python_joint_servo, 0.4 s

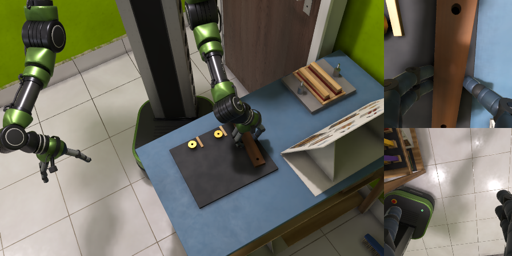R joints 7 28 56 34 -104 59, 598 -222 134, 2 0 -100, 45 -89 1, 126, tips 0 -75 146, 12 74 147, -12 74 147. L joints 15 4 70 -40 -82 -76, 429 389 26, 0 0 -100, -36 93 0, 37, tips 0 28 145, 12 -26 147, -12 -27 147. Torso joints 786. Base. Camera 1111 340 1122, -55 -12 -82, -5 99 -11
right.servo_j([0.117, 0.489, 0.971, 0.591, -1.819, 1.023])
right.gripper.move(0.126)
right.move_thumb(0.000, -0.075, 0.146)
right.move_index(0.012, 0.074, 0.147)
right.move_middle(-0.012, 0.074, 0.147)
left.servo_j([0.271, 0.077, 1.226, -0.698, -1.429, -1.321])
left.gripper.move(0.037)
left.move_thumb(0.000, 0.028, 0.145)
left.move_index(0.012, -0.026, 0.147)
left.move_middle(-0.012, -0.027, 0.147)
torso.move(0.786)
base.move(0.000, 0.000, 0.000)

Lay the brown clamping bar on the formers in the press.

right.servo_j([0.118, 0.488, 0.975, 0.592, -1.821, 1.023])
left.servo_j([0.298, 0.047, 1.315, -0.695, -1.473, -1.364])
left.gripper.move(0.020)
left.move_thumb(0.000, 0.011, 0.140)
left.move_index(0.012, -0.012, 0.143)
left.move_middle(-0.012, -0.012, 0.143)
